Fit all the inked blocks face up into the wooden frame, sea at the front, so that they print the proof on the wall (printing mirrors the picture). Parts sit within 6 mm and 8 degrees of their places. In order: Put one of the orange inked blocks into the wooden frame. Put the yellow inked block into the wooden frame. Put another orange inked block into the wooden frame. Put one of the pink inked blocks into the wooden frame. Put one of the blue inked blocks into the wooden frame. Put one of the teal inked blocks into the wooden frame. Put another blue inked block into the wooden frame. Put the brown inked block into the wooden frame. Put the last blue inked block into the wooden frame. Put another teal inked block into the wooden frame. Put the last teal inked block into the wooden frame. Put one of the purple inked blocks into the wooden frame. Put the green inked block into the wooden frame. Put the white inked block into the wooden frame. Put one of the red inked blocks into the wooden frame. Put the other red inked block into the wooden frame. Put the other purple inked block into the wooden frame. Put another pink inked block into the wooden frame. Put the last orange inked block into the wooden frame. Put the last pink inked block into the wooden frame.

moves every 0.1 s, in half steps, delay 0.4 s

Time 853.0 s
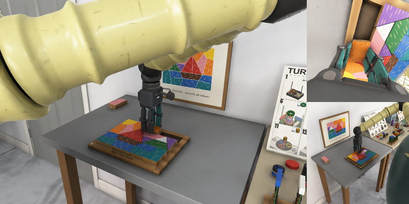C522 R495607440499600499447498415044e544495345

R500488502e501500496
R497478503e501496494
R490466514500506498500e494486507
R481458528500516498505
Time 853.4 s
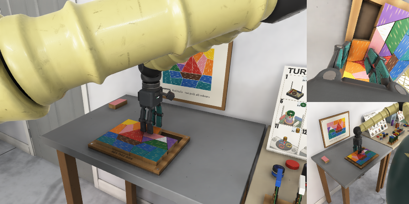C522 R495607440499600499447498415052e544495345

R466468553500530500500
R454480577500540500500e466482580
R446492594500552500500e457488599
R441498599500564500503e447490606
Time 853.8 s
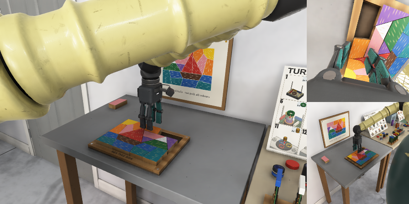C522 R494602443500600499444499417052e543492347

R438500600500570500500e441490605
R440500601502574500500e436492600
R440498602502576500500e433494597
R440500602500576500500e427498595
